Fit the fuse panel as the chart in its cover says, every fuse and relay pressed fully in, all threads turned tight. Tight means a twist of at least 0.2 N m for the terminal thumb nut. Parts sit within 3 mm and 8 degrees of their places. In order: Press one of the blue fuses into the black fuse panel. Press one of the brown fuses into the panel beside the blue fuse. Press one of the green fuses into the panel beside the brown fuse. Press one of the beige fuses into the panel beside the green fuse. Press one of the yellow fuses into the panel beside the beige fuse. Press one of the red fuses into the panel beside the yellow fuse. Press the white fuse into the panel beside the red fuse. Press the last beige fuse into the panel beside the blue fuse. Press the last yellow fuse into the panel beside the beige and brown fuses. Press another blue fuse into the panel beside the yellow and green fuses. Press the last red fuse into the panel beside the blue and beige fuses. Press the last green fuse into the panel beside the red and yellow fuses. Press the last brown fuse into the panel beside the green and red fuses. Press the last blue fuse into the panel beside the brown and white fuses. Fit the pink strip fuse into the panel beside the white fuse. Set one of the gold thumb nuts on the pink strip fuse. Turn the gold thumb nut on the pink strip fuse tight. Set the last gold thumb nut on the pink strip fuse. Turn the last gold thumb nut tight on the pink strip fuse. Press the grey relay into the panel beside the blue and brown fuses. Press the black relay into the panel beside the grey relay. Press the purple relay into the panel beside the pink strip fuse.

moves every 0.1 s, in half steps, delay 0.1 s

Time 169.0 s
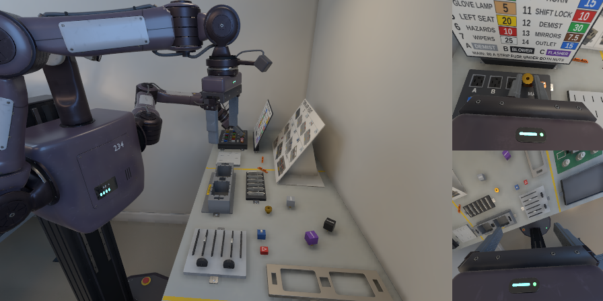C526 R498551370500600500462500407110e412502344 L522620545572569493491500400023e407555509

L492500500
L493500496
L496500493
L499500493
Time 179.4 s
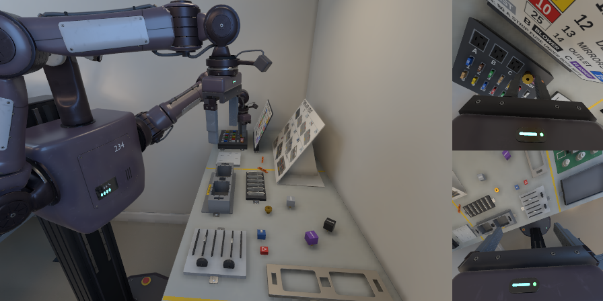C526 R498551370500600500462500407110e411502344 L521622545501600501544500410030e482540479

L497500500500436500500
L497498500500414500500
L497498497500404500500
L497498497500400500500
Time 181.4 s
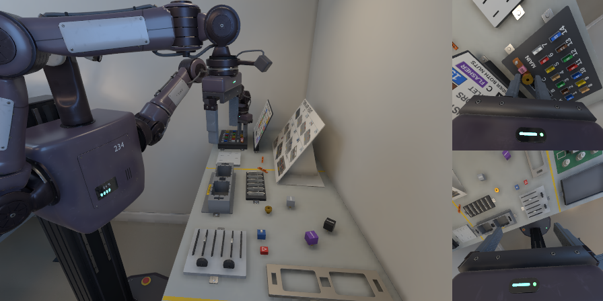C526 R498551370500600500462500407110e412502344 L521623545500600499426501567030e465527486

L497498500501400499500
L497498500501398499500
L496498499500398500500
L496498499500398500500
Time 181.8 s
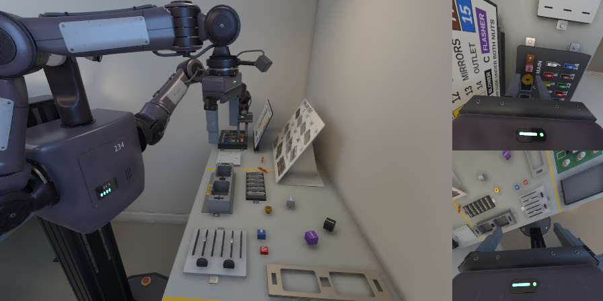C526 R498551370500600500462500407110e412502344 L521623545501600500401501486030e462530490

L497498497500402500500
L499498499500410500500
L497498500500424500470
L496496499500456500500
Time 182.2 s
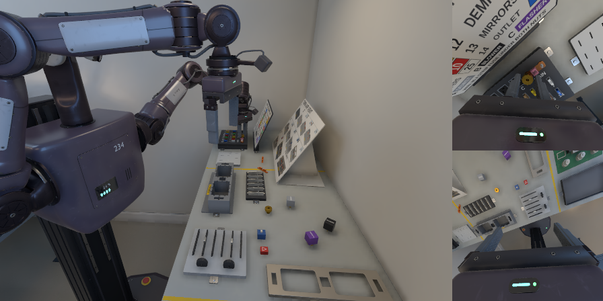C526 R498551370500600500462500407110e412502344 L521623545501600500429501429030e461533493

L496496499500486500500
L496498499
hold
hold
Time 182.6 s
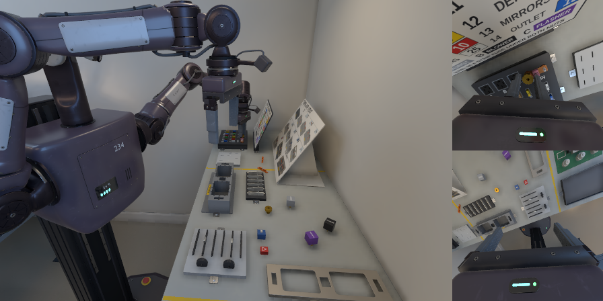C526 R498551370500600500462500407110e412502344 L521622545501600500445501417023e461534494

L499498499500506500500
L499498499500534500500
L499498499500566500500
L499498499500590500500
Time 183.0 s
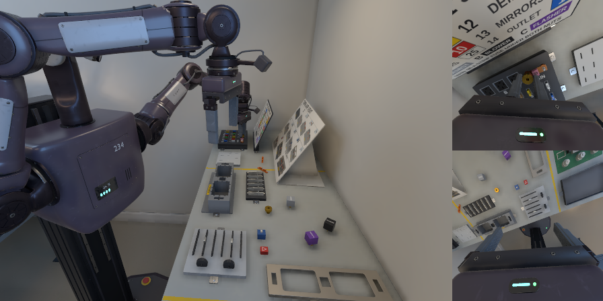C526 R498551370500600500463500407110e412502344 L521622545501600500436500423023e461534493

L497498497500602500500
L496498499500606500500
L496498499500606500500
L496498499500606500500
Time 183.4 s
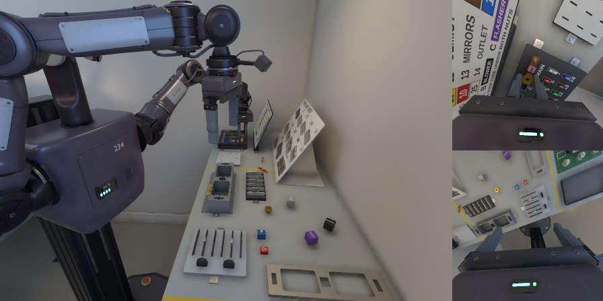C526 R498551370500600500463500407110e412502344 L521622545501600500401500486023e462530490

L497498497500606500500
L497498497500606500500
L497498497500606500500
L496498499500606500500
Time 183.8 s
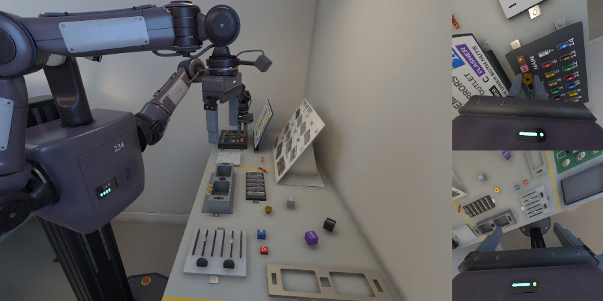C526 R498551370500600500462500407110e412502344 L521622545500600499421500562023e464528486

L496498499500606500500
L496498499500606500500
L496498499500606500500
L496498499500606500500e527514487
